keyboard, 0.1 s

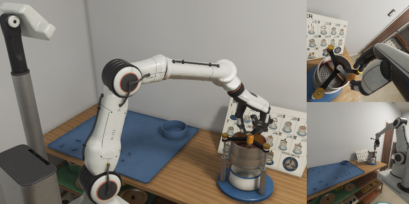R 366 707 1213, 0 100 -1, 100 0 8, 40, tips 21 36 177, 33 97 178, 9 97 177, -14 57 94, -30 56 85. Base. Camera 1036, -2 42 91, 100 4 0

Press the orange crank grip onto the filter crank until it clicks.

> f6 x1
